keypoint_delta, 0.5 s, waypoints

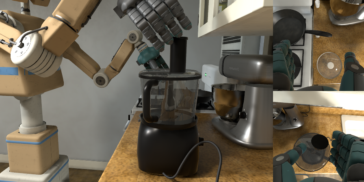R 90 -47 613, 62 77 -11, -11 -5 -99, 76, tips 0 -51 180, 43 51 184, 14 51 184, -14 51 184, -43 51 184. L 144 134 1192, 57 82 -8, -14 0 -99, 156, tips 0 97 180, 43 -93 183, 14 -93 183, -14 -93 183, -43 -93 183. Camera 346, 0 18 98, 100 0 0

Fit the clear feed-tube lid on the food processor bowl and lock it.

R415463512518487519514486482t500490500i500508500m500507500r500508500l500508500 L499500500501499500501500500
